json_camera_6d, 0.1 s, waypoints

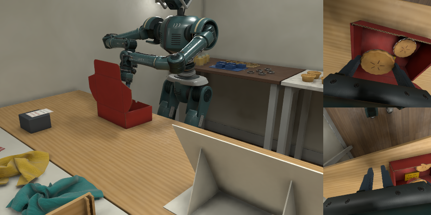R -211 -183 1832, -12 97 20, 69 23 -69, 22. L -229 -79 1648, -18 97 14, 69 23 -69, 85. Base. Camera 586, -1 -95 -32
{"right": {"position": [-0.211, -0.183, 1.832], "rotation": [0.715, -0.059, 0.696, 0.689, 0.229, -0.688], "gripper": 0.022}, "left": {"position": [-0.229, -0.079, 1.648], "rotation": [0.703, 0.027, 0.711, 0.688, 0.227, -0.689], "gripper": 0.085}, "base": [0.000, 0.000, 0.000]}

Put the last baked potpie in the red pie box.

{"right": {"position": [-0.211, -0.183, 1.832], "rotation": [0.714, -0.053, 0.698, 0.689, 0.227, -0.688], "gripper": 0.022}, "left": {"position": [-0.226, -0.037, 1.668], "rotation": [0.703, 0.026, 0.711, 0.688, 0.227, -0.689], "gripper": 0.082}, "base": [0.000, 0.000, 0.000]}
